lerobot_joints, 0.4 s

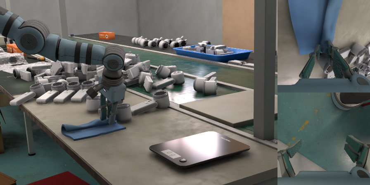R joints 31 24 83 23 -115 -3, 430 -354 865, 0 0 -100, 0 100 0, 120. L joints 47 20 29 -11 -88 39, 413 473 783, -27 35 -90, -75 51 43, 19. Torso joints 363. Camera 908 -738 1163, -30 93 -23, 95 29 -6
{"right_j1.pos": 31.4, "right_j2.pos": 24.1, "right_j3.pos": 83.3, "right_j4.pos": 22.7, "right_j5.pos": -115.1, "right_j6.pos": -3.0, "right_grip.pos": 100, "left_j1.pos": 47.2, "left_j2.pos": 20.4, "left_j3.pos": 28.7, "left_j4.pos": -10.9, "left_j5.pos": -87.7, "left_j6.pos": 38.8, "left_grip.pos": 16, "t1.pos": 363.2}

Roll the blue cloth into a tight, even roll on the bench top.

{"right_j1.pos": 31.3, "right_j2.pos": 24.1, "right_j3.pos": 83.4, "right_j4.pos": 22.7, "right_j5.pos": -115.2, "right_j6.pos": -3.0, "right_grip.pos": 100, "left_j1.pos": 47.0, "left_j2.pos": 20.1, "left_j3.pos": 27.7, "left_j4.pos": -12.5, "left_j5.pos": -87.1, "left_j6.pos": 40.1, "left_grip.pos": 5, "t1.pos": 363.2}
